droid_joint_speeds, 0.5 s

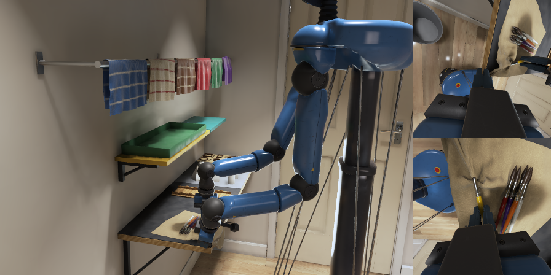R joints -36 18 68 2 -85 -66, 451 64 784, -1 4 -100, 98 21 0, 10. L joints 27 -7 94 33 -87 -26, 408 247 794, 25 -49 -83, -1 -86 50, 3. Torso joints 738. Base. Camera 106 1441 1468, 24 -95 -22, -97 -25 2

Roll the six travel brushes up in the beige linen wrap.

[0.00, 0.00, 0.00, 0.00, 0.00, 0.00, 1.00, -0.11, -0.05, 0.07, 0.00, 0.04, 0.09, 1.00, 0.000, 0.000, 0.000, 0.000]
